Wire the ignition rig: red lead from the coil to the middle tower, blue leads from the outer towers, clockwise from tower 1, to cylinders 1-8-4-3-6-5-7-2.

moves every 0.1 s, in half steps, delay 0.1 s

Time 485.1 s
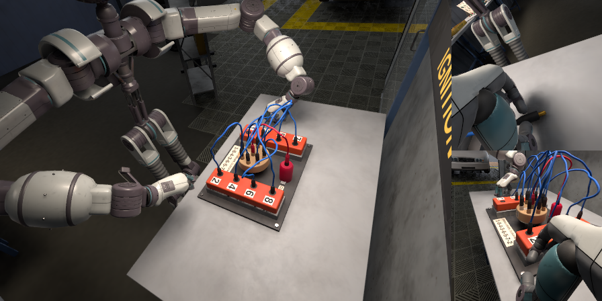C544 R435670377493589545595492531007t525539633i526577635m508555593e313580330 L540698494501600503600500492006t524461633i526423635m509446592e519584566

hold
hold
hold
hold
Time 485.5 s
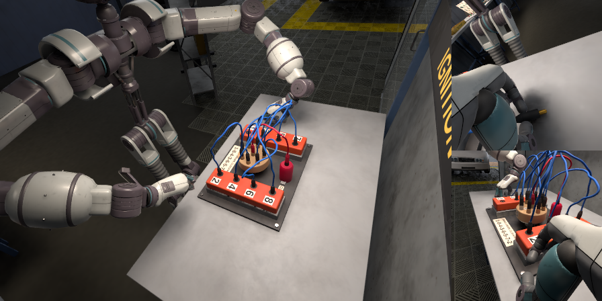C544 R435670377493589545595492531007t525539633i526577635m508555593e313580330 L540699494501600503600500491006t524461633i526423635m509446592e520585565

hold
Lt500496500i500503500
Lt500495500i500504500
L500500500i501504500
Lt500501500i500501500
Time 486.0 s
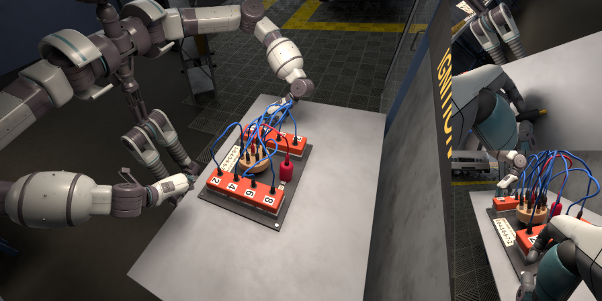C544 R435670377493589545595492531007t525539633i526577635m508555593e313580330 L540699494501600503600500491003t524459633i527425635m509446592e520585565

Lt501489494i502511494m500500498
Lt503478487i504521487m500501496
Lt504470482i506527482
Lm500500496
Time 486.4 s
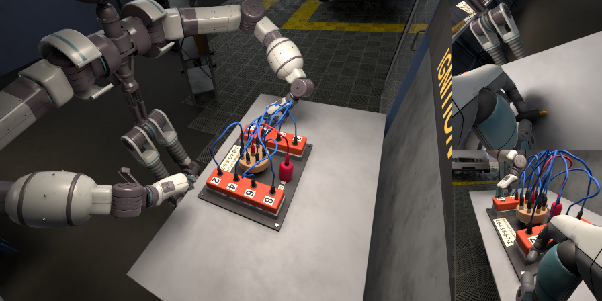C544 R435670377493589545595492531007t525539633i526577635m508555593e313580330 L540699494501600503600500492000t524457632i527427634m509446591e520585565

Lt505473485m500500496
Lm500500496
Lm500500496
Lm500500496
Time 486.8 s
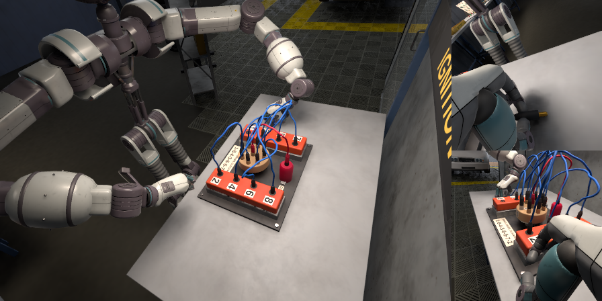C544 R435670377493589545595492531007t525539633i526577635m508555593e313580330 L540699494501600503600500492000t522455631i527427634m509446586e520585565

hold
Lm500500497
hold
L498500501m500499498
hold
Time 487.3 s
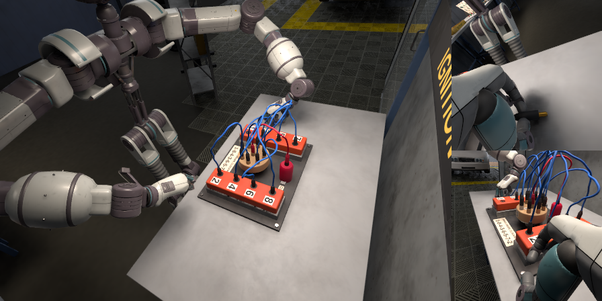C544 R435670377493589545595492531007t525539633i526577635m508555593e313580330 L540699494501600503600500492000t522455631i527427634m509446581e520585565

hold
L500498500m500499499
L499486498
L496472498500498500500
